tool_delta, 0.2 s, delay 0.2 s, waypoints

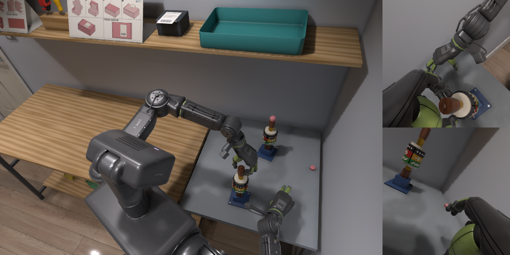R 277 1059 539, 22 86 47, 60 -49 63, 96, tips 15 -12 123, 24 106 124, 6 106 125, -10 40 66, -21 39 59. L 110 879 589, -24 96 12, -87 -26 42, 32, tips 14 -24 124, 24 -70 125, 6 -72 126, -10 -42 57, -22 -41 51. Base. Camera 1889, -8 72 69, 99 11 0

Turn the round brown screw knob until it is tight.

R500500500500501500500t500500499i500500500m500500500r500500499l500500500 L501499500501513452499t500500500i500500500m500500500l500500500 B500500500
